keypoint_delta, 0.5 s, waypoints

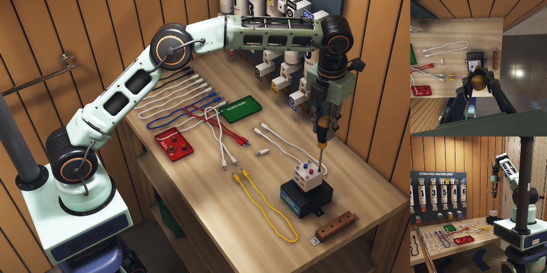R 227 882 892, 0 100 1, 69 1 -72, 28. Base. Camera 2037, -6 70 71, 100 9 0

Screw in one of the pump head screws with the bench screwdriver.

R492477503521501479482500519 B500500500
